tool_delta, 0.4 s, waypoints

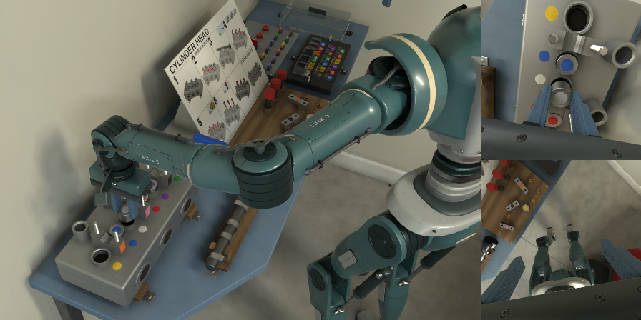R 442 526 1090, 0 100 0, 88 0 47, 110. L -184 803 618, 0 100 0, -92 0 38, 28. Base. Camera 942, 5 72 69, 100 -7 0

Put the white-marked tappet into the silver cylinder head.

R500500500 L501500522500500500473 B500500500
